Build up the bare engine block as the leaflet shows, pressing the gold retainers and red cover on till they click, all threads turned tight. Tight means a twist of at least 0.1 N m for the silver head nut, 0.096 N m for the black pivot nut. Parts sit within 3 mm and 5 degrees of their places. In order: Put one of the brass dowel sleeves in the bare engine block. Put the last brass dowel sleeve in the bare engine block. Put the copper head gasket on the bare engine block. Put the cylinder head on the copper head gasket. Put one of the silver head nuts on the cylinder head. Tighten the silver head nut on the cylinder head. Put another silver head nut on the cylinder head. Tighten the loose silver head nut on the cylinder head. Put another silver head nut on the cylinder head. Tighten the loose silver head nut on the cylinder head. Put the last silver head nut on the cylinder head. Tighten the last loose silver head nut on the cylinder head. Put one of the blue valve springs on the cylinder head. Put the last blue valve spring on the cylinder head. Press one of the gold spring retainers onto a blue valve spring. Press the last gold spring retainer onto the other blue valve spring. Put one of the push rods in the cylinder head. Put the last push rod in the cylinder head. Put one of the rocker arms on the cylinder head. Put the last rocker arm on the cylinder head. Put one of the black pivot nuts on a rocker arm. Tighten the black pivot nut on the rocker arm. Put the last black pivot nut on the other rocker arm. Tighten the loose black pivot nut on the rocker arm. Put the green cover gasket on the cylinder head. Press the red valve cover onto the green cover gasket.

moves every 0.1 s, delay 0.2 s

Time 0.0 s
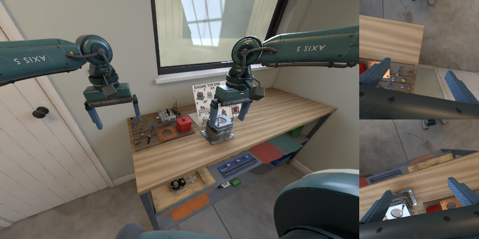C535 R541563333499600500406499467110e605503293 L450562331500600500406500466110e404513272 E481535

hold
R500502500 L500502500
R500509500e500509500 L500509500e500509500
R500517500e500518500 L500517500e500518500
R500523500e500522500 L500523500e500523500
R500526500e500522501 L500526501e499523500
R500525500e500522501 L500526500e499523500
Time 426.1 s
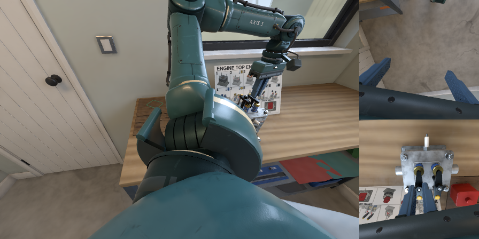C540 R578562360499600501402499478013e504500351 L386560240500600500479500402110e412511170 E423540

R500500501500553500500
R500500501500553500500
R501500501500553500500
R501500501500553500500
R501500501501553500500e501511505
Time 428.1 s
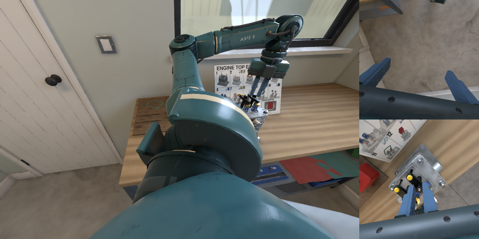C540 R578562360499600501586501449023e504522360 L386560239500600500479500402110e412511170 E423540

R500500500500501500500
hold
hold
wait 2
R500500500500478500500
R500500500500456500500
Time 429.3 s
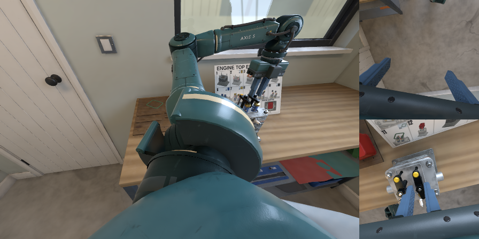C540 R578562360499600501595501530020e504520360 L386560240500600500479500402110e412511170 E423540

R500500500500449500500e498489497
R500500500500448500500
R501500500500448499500
R500500500500448500500
R500499500500448500500
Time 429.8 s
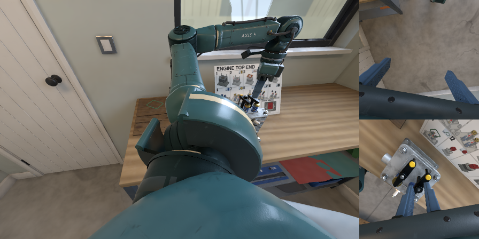C540 R578562360499600501528499596020e503515358 L386560240500600500479500402110e412511170 E423540

R500499500500448500500
R500500500500448499500
R500500500500449499500e500486493
R501500499500453500500
R501499499500470500500
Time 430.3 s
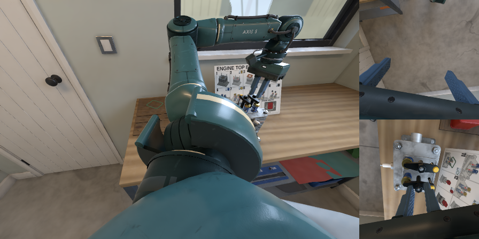C540 R578562360499600501429498571020e503508355 L386560239500600500479500402110e412511170 E423540

hold
hold
R500500500500500500489
hold
hold
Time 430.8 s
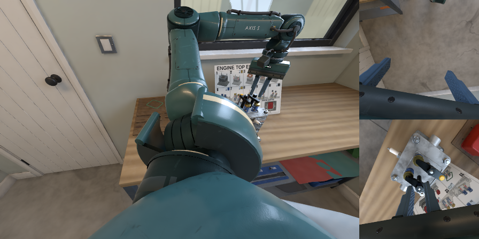C540 R578561360499600501418498557018e503506354 L386560240500600500479500402110e412511170 E423540

hold
hold
hold
R500501500500504500500
R500501500500521500500
R500501500500540500500
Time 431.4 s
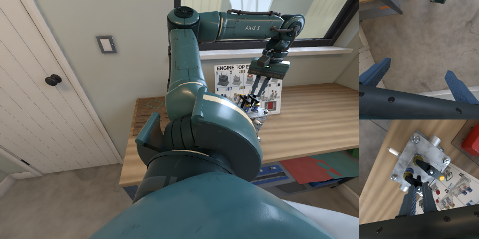C540 R578561360499600502419498559013e503507354 L386560240500600500479500402110e412511170 E423540

R500501500500548500500
R500501500500549501500
R500501500500549501500e501509504
R500501500500549501500
R499501500500549500500
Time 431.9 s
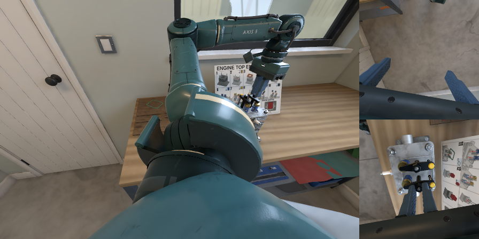C540 R578561360499600501492499600013e503513357 L386560240500600500479500402110e412511170 E423540

R499501500500550500500
R499501500500550501500
R499501501500550501500e502506502
R499501501500550501500
R499501501500550500500
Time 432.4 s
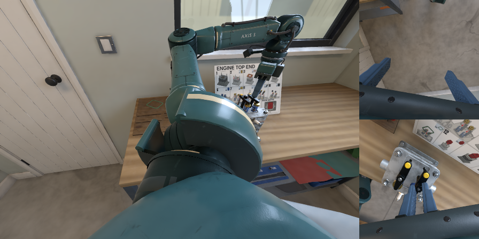C540 R578561360499600501576500565013e504518359 L386560239500600500479500402110e412511170 E423540

R499501501500549500500
R499501501500549501500
R499501501500550501500
R499501501500547500510e501503501
R499501501500530500507
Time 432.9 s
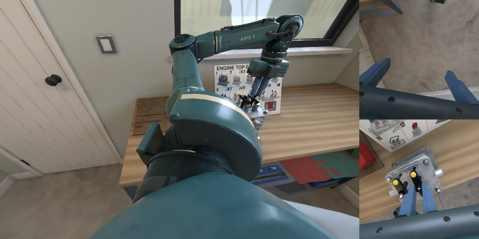C540 R578561360499600501597501476013e505522360 L386560240500600500479500402110e412511170 E423540

R500501500500513500500
R500500500500505500500
hold
hold
hold
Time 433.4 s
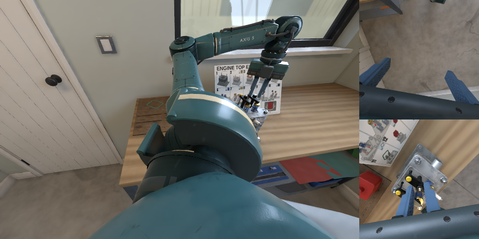C540 R578562360499600501586501449020e504523360 L386560240500600500479500402110e412511170 E423540

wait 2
R500500500501478500500
R500500499501456500500
R500500499500449500500
R501500500500448499500
R501500501500448499500
R500500500500448500500e498490497
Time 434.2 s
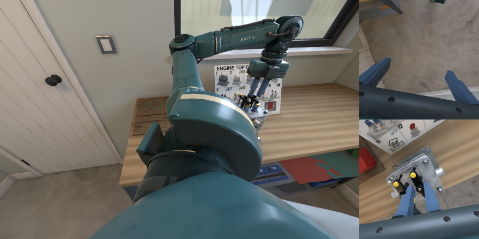C540 R578562360499600501600501508020e504520360 L386560240500600500479500402110e412511170 E423540

R500500500500448500500
R500499500500448500500
R500500500500449499500
R500500500500449499500
R500500499499448500500
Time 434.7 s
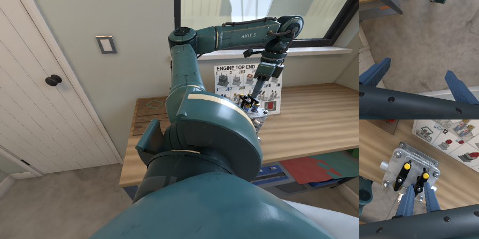C540 R578562360499600502549499587020e503516358 L386560240500600500479500402110e412511170 E423540

R501500500499449500500
R500500500500448500500
R500500500500449499500e499486494
R500500499500448499500
R500500500500452500500
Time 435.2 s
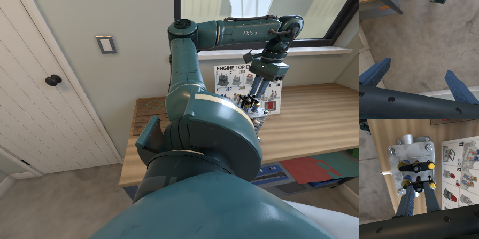C540 R578562360499600501446499584020e503510356 L386560239500600500479500402110e412511170 E423540

R500500500500470500500
R500500500500490500500
hold
R500500500500500500489
hold
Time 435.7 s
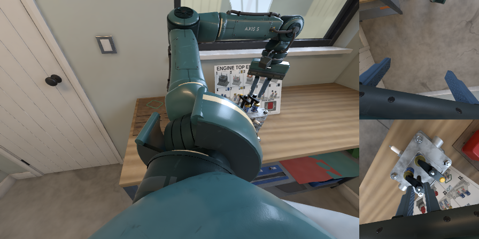C540 R578562360499600501414498551020e503507354 L386560240500600500479500402110e412511170 E423540

hold
hold
R500500500500504500500
R500500500500521500500
R500500500500540500500
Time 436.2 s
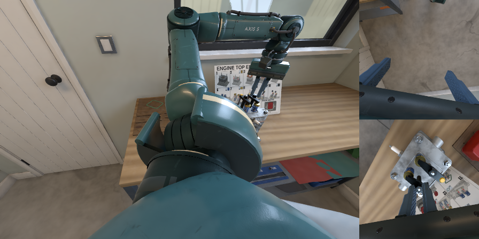C540 R578562360499600501415498553013e503507354 L386560240500600500479500402110e412511170 E423540

R500500500500548500500
R500500500500549501500
R500500500500550501500e501507503
R500500500500550500500
R500500500500549500500
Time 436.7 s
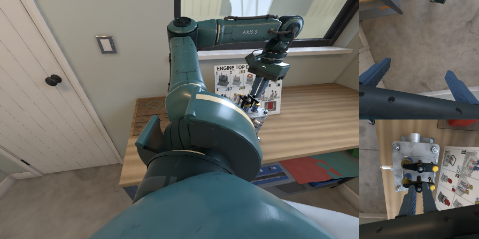C540 R578562360499600501475499597013e503513357 L386560239500600500479500402110e412511170 E423540

R500500500500550500500
R499500500500550500500
R499500501500549500500
R499500501500549501500
R499500501500550501500
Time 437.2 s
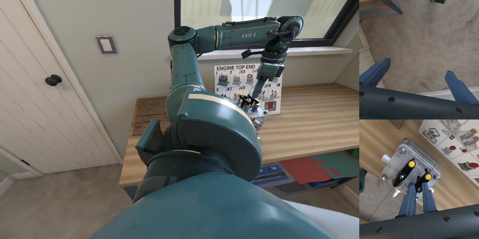C540 R578562360499600501571500570013e503518359 L386560240500600500479500402110e411511170 E423540

R499501501500550500500e500504501
R499501501500549500500
R499501501501550500500
R499501501501547500510
R499501501500530501507
